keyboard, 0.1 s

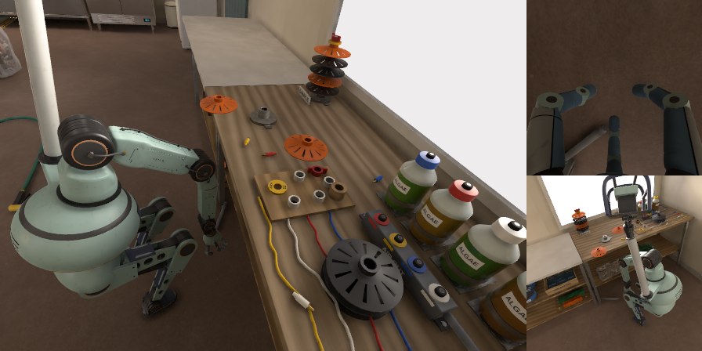R -133 1260 768, 14 99 4, -99 14 -1, 60, tips 0 -38 146, 33 19 146, -33 19 146. Base. Camera 1324, 7 67 74, 99 -10 0

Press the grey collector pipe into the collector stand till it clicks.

> x1 B 9 17 -0.8
